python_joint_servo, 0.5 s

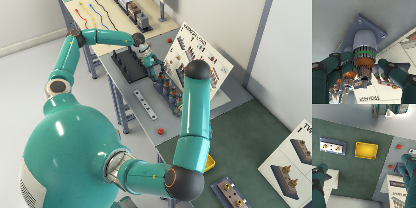R joints 37 136 25 106 -36 103 130, 328 -293 362, 0 0 -100, 0 100 0, 126, tips 0 -75 146, 12 74 147, -12 74 147. L joints 109 73 -83 91 -63 54 51, 601 159 82, 17 -50 -85, 96 29 2, 45, tips 0 33 145, 12 -29 147, -12 -28 146. Torso joints 384. Base. Camera -135 -647 1144, 42 49 -76, 73 -68 -4
right.servo_j([0.647, 2.375, 0.432, 1.853, -0.629, 1.805, 2.269])
right.gripper.move(0.126)
right.move_thumb(0.000, -0.075, 0.146)
right.move_index(0.012, 0.074, 0.147)
right.move_middle(-0.012, 0.074, 0.147)
left.servo_j([1.898, 1.269, -1.454, 1.590, -1.105, 0.941, 0.891])
left.gripper.move(0.045)
left.move_thumb(0.000, 0.033, 0.145)
left.move_index(0.012, -0.029, 0.147)
left.move_middle(-0.012, -0.028, 0.146)
torso.move(0.384)
base.move(0.000, 0.000, 0.000)

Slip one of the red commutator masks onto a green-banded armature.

right.servo_j([0.646, 2.371, 0.430, 1.852, -0.632, 1.806, 2.267])
left.servo_j([2.009, 1.303, -1.436, 1.651, -1.122, 1.077, 0.998])
left.move_thumb(0.000, 0.032, 0.145)
left.move_index(0.012, -0.031, 0.146)
left.move_middle(-0.012, -0.031, 0.146)
